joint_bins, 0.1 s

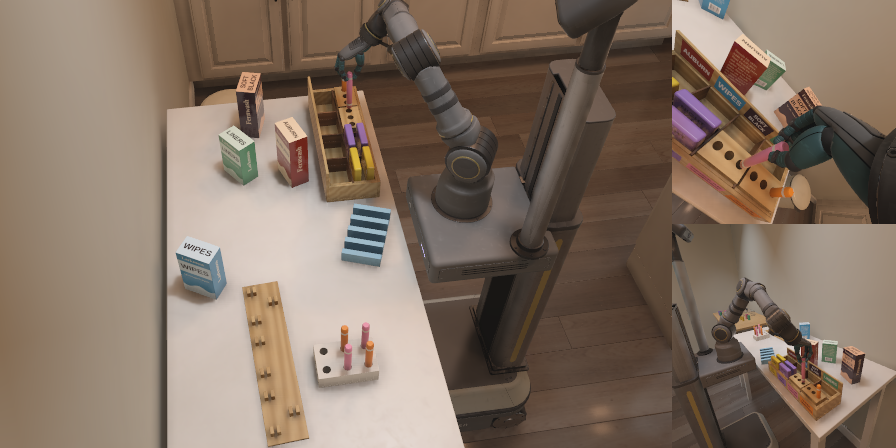R joints 30 35 -59 94 69 77 -108, 278 -396 193, 0 -1 -100, 100 1 0, 9, tips 13 29 105, 18 51 105, 4 50 105. Torso joints 575. Base. Camera 534 1112 1373, -9 -64 -76, -99 14 1

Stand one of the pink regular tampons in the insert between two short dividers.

130 129 130 128 129 129 127 0 128 128 128 128 128 128 128 128 128 128 128 128 128
